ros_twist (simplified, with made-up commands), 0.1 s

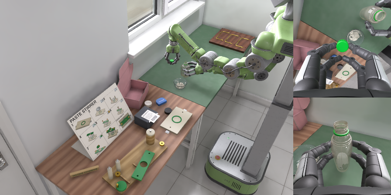R 603 -40 104, 94 10 -34, 17 -97 18, 40, tips 18 -28 146, 18 28 146, -18 28 146, -18 -28 146. L 655 108 231, 0 0 -100, -87 -50 0, 25, tips 18 21 147, 18 -20 146, -18 -7 143, -18 7 143. Base. Camera -59 1509 1275, 41 -62 -67, -83 -56 0

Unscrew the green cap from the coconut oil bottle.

right_twist: {linear: {x: -0.003, y: 0.027, z: 0.010}, angular: {x: -1.01, y: -0.20, z: 0.01}}
right_gripper: {position: 0.026}
right_thumb: {thumb_x: 0.000, thumb_y: 0.000, thumb_z: 0.000}
right_index: {index_x: 0.000, index_y: 0.000, index_z: 0.000}
right_middle: {middle_x: 0.000, middle_y: 0.000, middle_z: 0.000}
right_ring: {ring_x: 0.000, ring_y: 0.000, ring_z: 0.000}
left_twist: {linear: {x: 0.000, y: 0.000, z: 0.000}, angular: {x: 0.00, y: 0.00, z: 0.00}}
left_gripper: {position: 0.010}
left_thumb: {thumb_x: 0.000, thumb_y: 0.000, thumb_z: 0.000}
left_index: {index_x: 0.000, index_y: 0.000, index_z: 0.000}
left_middle: {middle_x: 0.000, middle_y: 0.000, middle_z: 0.000}
left_ring: {ring_x: 0.000, ring_y: 0.000, ring_z: 0.000}
cmd_vel: {linear: {x: 0.000, y: 0.000}, angular: {z: 0.00}}
